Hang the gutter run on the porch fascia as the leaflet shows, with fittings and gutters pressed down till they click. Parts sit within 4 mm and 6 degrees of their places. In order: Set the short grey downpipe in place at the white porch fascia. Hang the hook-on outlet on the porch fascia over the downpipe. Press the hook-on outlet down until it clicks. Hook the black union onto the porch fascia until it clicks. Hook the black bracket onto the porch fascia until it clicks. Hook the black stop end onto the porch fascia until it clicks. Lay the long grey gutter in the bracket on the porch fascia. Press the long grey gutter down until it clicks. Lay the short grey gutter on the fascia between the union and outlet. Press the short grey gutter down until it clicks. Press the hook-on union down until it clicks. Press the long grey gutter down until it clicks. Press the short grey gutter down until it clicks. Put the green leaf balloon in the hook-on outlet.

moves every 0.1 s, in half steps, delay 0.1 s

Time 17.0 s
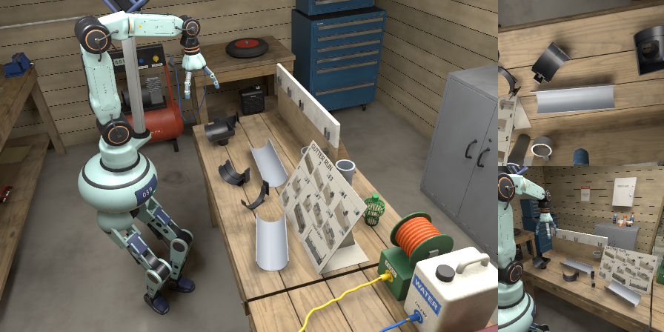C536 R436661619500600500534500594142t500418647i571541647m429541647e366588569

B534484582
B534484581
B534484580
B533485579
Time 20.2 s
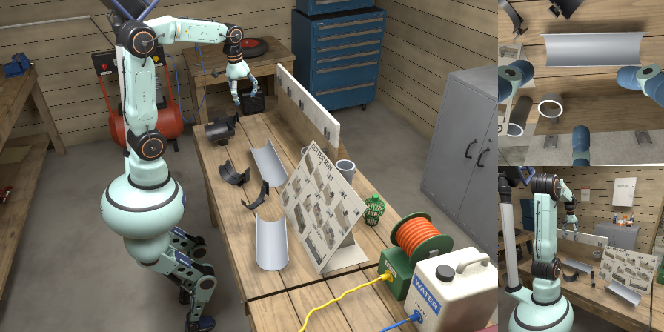C536 R487667600509600502537495593089t500444647i544525647m456525646e408589555

R597510445503534492500
R597510445503534492500i502501500
R599510446505534494500
R599508446505534494500
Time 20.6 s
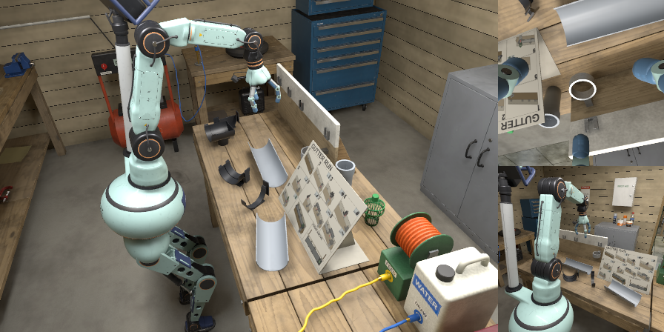C536 R508669588514599502559490580099t500442647i549529647m450529647e419591558

R597510445505534494500
R597510445506534492500
R596510447506532492500
R597510445506532495500
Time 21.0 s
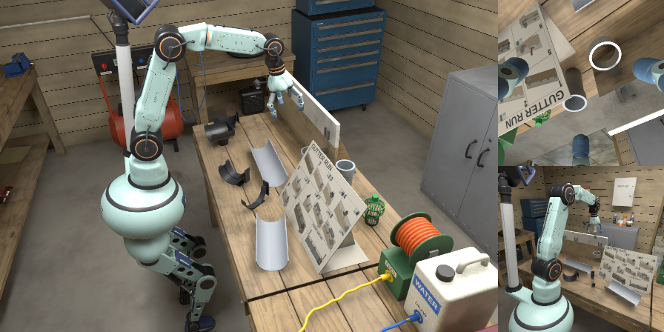C536 R529671576518598503577484562099t500442647i549529647m450529647e433597559

R596510447506534495500
R599514446508534493500
R597516449508532493500
R599522453508532493500
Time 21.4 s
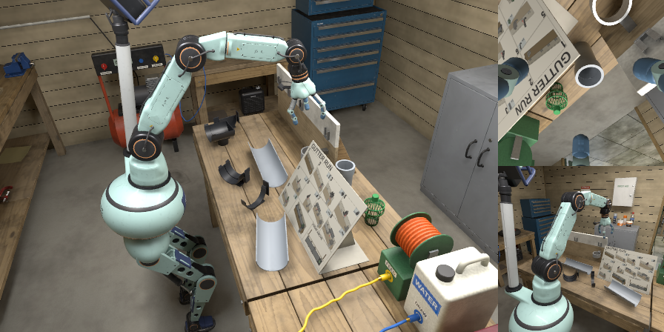C536 R551674564522598503589479540099t500442647i549529647m450529647e450607556

R597530459508532493500
R595542468508530496500
R593554479508526496500
R582570490505522496500
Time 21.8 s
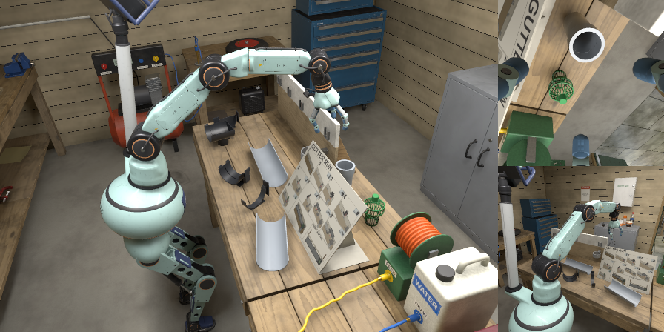C536 R571682557525597504595475518099t500442647i549529647m450529647e469626553

R563578499502516497500
R542582504501510498500
R524580505502506501500
R511580505500502503500
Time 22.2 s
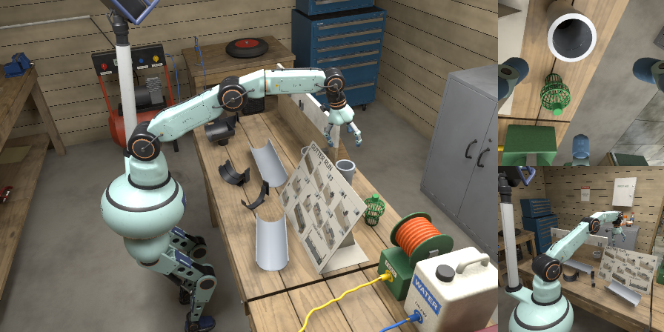C536 R581700557525597503596475509099t500442647i549529647m450529647e479643553

R505576506500500503500
R502566507499500502500
R501556506498500503500
R500532503
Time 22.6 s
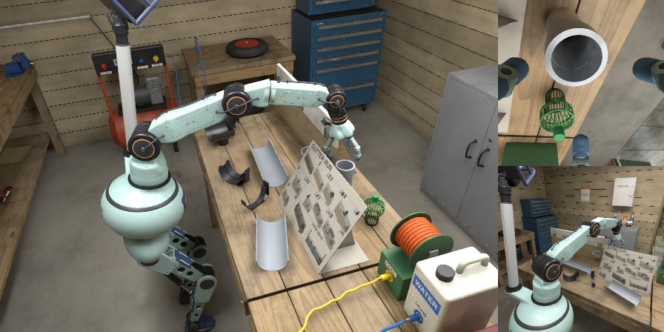C536 R582714558523597502597477509099t500442647i549529647m450529647e481648554

hold
hold
hold
R500500500
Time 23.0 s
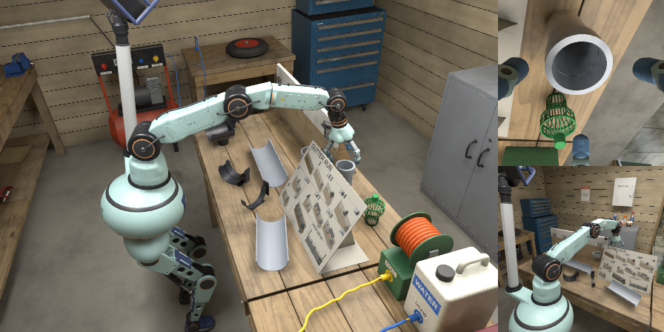C536 R582716558522597502597478509099t500442647i549529647m450529647e481649554

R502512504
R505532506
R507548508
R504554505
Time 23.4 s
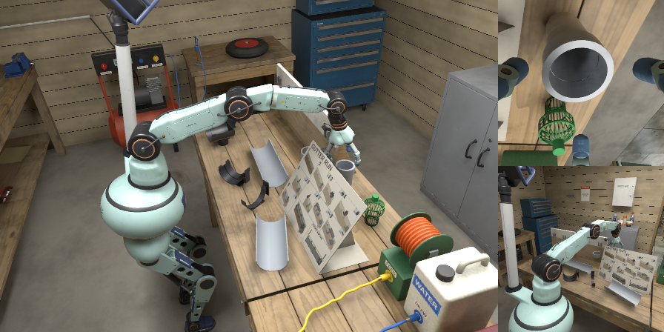C536 R583722559522598502597478509099t500442647i549529647m450529647e482652555

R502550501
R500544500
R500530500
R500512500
